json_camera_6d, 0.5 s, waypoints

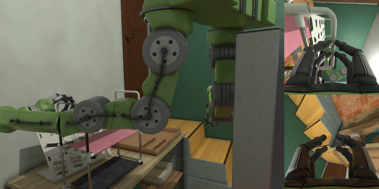R 462 183 1369, 15 79 59, -83 43 -36, 24, tips 19 -20 146, 18 20 147, -18 20 147, -18 -20 146. L -312 44 894, 51 -15 85, -4 -99 -16, 5, tips 19 14 147, 18 -6 145, -18 -6 145, -18 14 146. Base. Camera 1373, -3 -99 -14
{"right": {"position": [0.462, 0.183, 1.369], "rotation": [0.541, 0.437, -0.718, -0.828, 0.427, -0.364], "gripper": 0.024, "thumb": [0.019, -0.020, 0.146], "index": [0.018, 0.020, 0.147], "middle": [-0.018, 0.020, 0.147], "ring": [-0.018, -0.020, 0.146]}, "left": {"position": [-0.312, 0.044, 0.894], "rotation": [-0.859, -0.047, 0.509, -0.038, -0.987, -0.156], "gripper": 0.005, "thumb": [0.019, 0.014, 0.147], "index": [0.018, -0.006, 0.145], "middle": [-0.018, -0.006, 0.145], "ring": [-0.018, 0.014, 0.146]}, "base": [0.000, 0.000, 0.000]}

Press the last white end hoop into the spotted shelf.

{"right": {"position": [0.460, 0.182, 1.370], "rotation": [0.542, 0.436, -0.719, -0.827, 0.428, -0.364], "gripper": 0.025, "thumb": [0.019, -0.020, 0.146], "index": [0.018, 0.020, 0.147], "middle": [-0.018, 0.020, 0.146], "ring": [-0.018, -0.020, 0.146]}, "left": {"position": [-0.311, 0.052, 0.895], "rotation": [-0.856, -0.031, 0.516, -0.044, -0.990, -0.133], "gripper": 0.000, "thumb": [0.019, -0.023, 0.122], "index": [0.018, 0.035, 0.110], "middle": [-0.018, 0.035, 0.110], "ring": [-0.018, -0.034, 0.110]}, "base": [0.000, 0.000, 0.000]}
